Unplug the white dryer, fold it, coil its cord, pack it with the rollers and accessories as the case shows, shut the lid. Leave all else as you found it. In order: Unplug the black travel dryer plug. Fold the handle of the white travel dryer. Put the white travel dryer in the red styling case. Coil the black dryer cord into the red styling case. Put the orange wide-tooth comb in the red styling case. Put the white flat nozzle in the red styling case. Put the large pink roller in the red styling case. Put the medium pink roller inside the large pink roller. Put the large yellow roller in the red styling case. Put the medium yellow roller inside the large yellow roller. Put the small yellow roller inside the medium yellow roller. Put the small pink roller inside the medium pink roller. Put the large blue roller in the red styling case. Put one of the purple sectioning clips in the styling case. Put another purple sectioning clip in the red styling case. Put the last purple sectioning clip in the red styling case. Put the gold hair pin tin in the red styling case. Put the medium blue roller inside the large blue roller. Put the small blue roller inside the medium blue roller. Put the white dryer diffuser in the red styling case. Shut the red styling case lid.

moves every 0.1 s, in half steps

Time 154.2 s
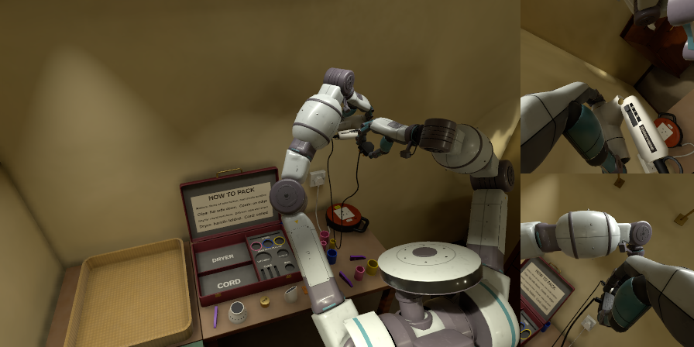C535 R593641486478586546453449572041t521529653i531589655m506592654e706670478 L590645543489591540404500473119t522513651i530364650m506365653e521665448

hold
hold
hold
hold
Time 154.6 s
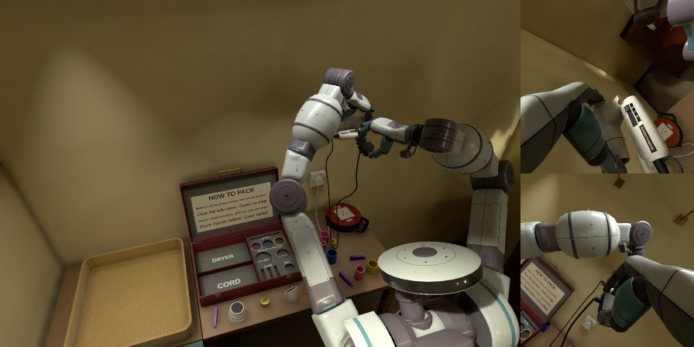C535 R593641486478586546453449572041t521529653i531589655m506592654e706670478 L590645543489591540404500473119t522513651i530364650m506365653e521665448

hold
hold
hold
hold
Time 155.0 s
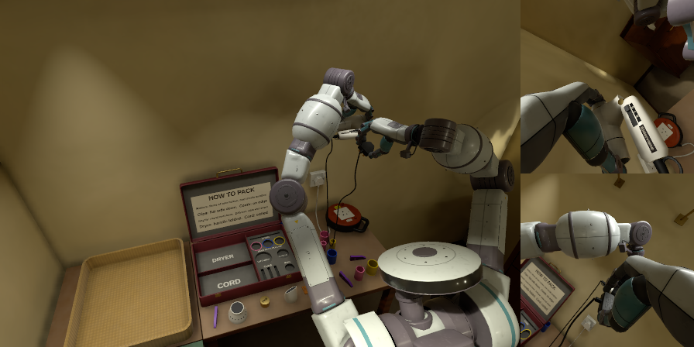C535 R593641486478586546453449572041t521529653i531589655m506592654e706670478 L590645543489591540404500473119t522513651i530364650m506365653e521665448

hold
hold
hold
Lt496466502m502524502
